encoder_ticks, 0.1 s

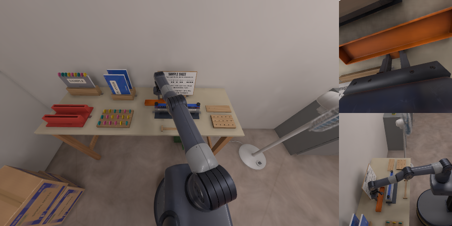R joints -19 90 3 0 87 19, 721 225 19, 0 0 -100, 1 100 0, 23. Torso joints 505. Base. Head 0 52. Camera 17 154 723, 61 0 -79, 0 -100 0
1835,3069,2087,2049,3038,2269,23,505,0,0,2048,2047,2639

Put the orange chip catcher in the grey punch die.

1835,3059,2092,2049,3043,2269,12,505,0,0,2048,2046,2639
